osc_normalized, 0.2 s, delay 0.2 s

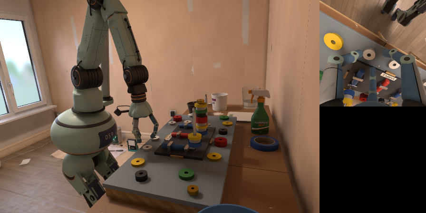R 316 -114 867, 1 0 -100, 0 100 0, 54, tips 0 -35 147, 30 17 147, -30 18 147. Base. Camera 713 -818 1196, -39 88 -25, 92 38 -8

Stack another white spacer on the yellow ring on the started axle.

[0.000, 0.000, 0.000, 0.000, 0.000, 0.000, 0.23, 0.000, 0.000, 0.000, 0.000, 0.000, 0.000, 0.000, 0.000, 0.000, 0.000, 0.000, 0.000]
